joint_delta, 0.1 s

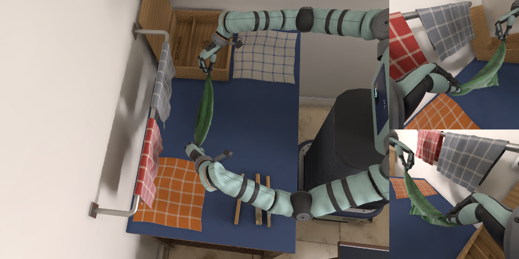R joints 59 37 -22 66 97 -69 15, 666 -157 174, -2 47 -88, 89 42 20, 0, tips 14 35 105, 19 42 106, 3 38 105. L joints 57 28 -9 65 88 -80 16, 668 152 176, -2 -46 -89, -88 42 -20, 0, tips 12 -38 105, 18 -43 106, 2 -40 106. Torso joints 236. Base. Camera 519 560 1364, 13 -37 -92, -99 -12 -9

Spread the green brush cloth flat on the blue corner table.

R509489501470495508477500t501520492i497487494m501495497 L510494501473492514479500t503481492i498516493m502507496 B500500500
